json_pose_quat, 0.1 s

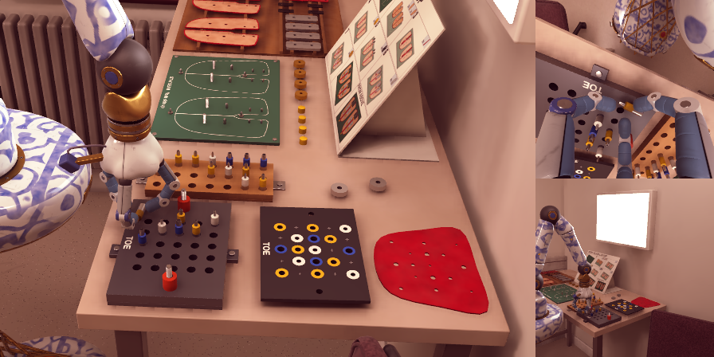R 328 -60 38, 0 1 -100, 11 99 1, 27, tips 0 -22 133, 19 11 133, -19 11 133. Base. Camera 513 -882 702, 1 81 -58, 100 1 4
{"arm": {"position": [0.328, -0.060, 0.038], "rotation": [0.002, -0.053, -0.999, -0.003], "gripper": 0.027, "thumb": [0.000, -0.022, 0.133], "index": [0.019, 0.011, 0.133], "middle": [-0.019, 0.011, 0.133]}, "base": [0.000, 0.000, 0.000]}

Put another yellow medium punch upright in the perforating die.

{"arm": {"position": [0.328, -0.060, 0.034], "index": [0.019, 0.011, 0.132]}}
